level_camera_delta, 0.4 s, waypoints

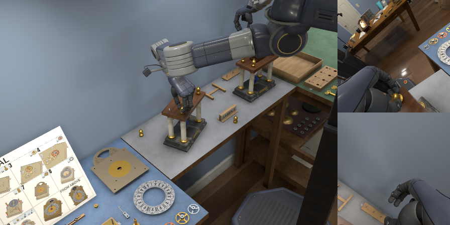R 300 755 1506, 0 100 1, -68 0 73, 28, tips 15 25 125, 24 68 125, 6 68 125, -10 40 66, -21 39 59. L -5 852 1062, 0 100 1, -67 -1 75, 11, tips 16 -34 123, 23 -60 125, 7 -61 125, -10 -43 56, -22 -42 51. Base. Camera 1889, -4 63 77, 100 7 0

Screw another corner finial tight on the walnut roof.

R500500500500500500501t500500500i500500500m500500500r500500500l500500500 L501497500500500500489t497489496i499504498m499507497r500501500l501501500 B500500500
